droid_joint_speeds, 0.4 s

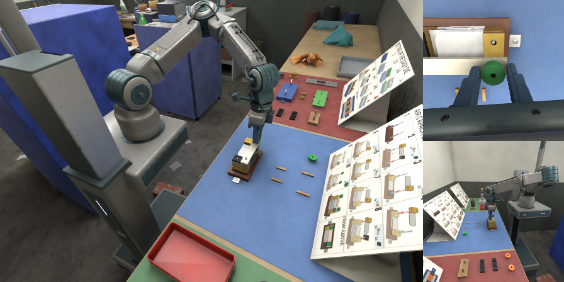R joints 13 68 -81 122 75 70 139, 207 -397 101, 0 -1 -100, 100 2 0, 33. Torso joints 563. Base. Camera -371 -514 588, 67 35 -66, 43 -90 -5

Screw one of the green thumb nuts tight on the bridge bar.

[0.01, -0.01, 0.01, 0.00, -0.01, -0.01, -0.06, 0.65, 0.000, 0.000, 0.000, 0.000]
